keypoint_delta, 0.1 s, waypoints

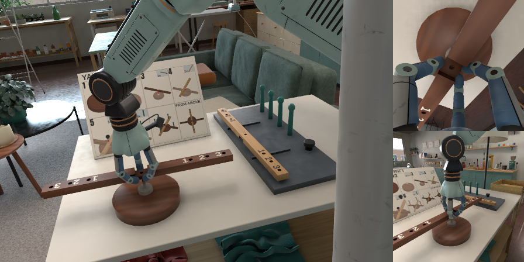R -180 434 606, 4 100 6, 21 5 -98, 26, tips 0 -35 147, 11 8 145, -13 8 145. Base. Camera 531, -4 47 88, 100 9 0

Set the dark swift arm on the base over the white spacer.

R499508500505500484499499513t500515496i499491497m499492499 B500500500
